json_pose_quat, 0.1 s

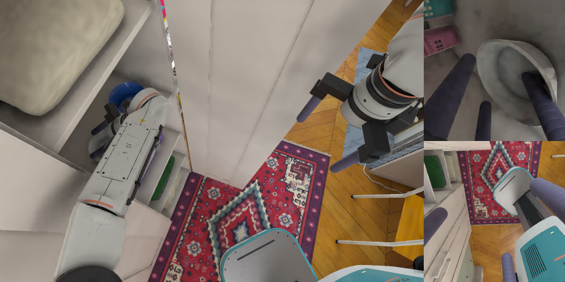R 433 -52 1362, 0 0 -100, 0 -100 0, 116. L 728 420 1120, 21 71 -67, -19 -65 -74, 68. Camera 368 252 1779, 33 -19 -92, -42 -91 3
{"right": {"position": [0.433, -0.052, 1.362], "rotation": [0.001, 1.000, 0.000, -0.002], "gripper": 0.116}, "left": {"position": [0.728, 0.420, 1.120], "rotation": [0.400, -0.905, 0.130, -0.058], "gripper": 0.068}}

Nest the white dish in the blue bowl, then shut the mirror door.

{"right": {"position": [0.432, -0.052, 1.362], "rotation": [0.000, 1.000, 0.000, -0.001]}, "left": {"position": [0.738, 0.412, 1.141], "rotation": [0.402, -0.900, 0.154, -0.070], "gripper": 0.075}}
